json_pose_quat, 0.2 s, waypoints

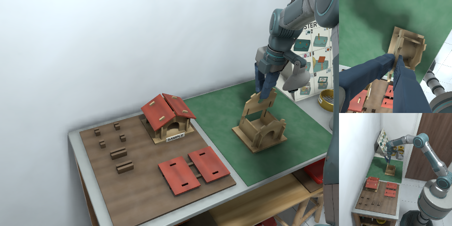R 665 -164 160, 0 0 -100, -95 -32 0, 4. Base. Camera -72 282 778, 73 -13 -67, -14 -99 5
{"arm": {"position": [0.665, -0.164, 0.160], "rotation": [0.001, 0.812, -0.584, -0.001], "gripper": 0.004}, "base": [0.000, 0.000, 0.000]}

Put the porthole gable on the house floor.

{"arm": {"position": [0.665, -0.162, 0.153], "rotation": [0.004, 0.810, -0.587, -0.004], "gripper": 0.000}}
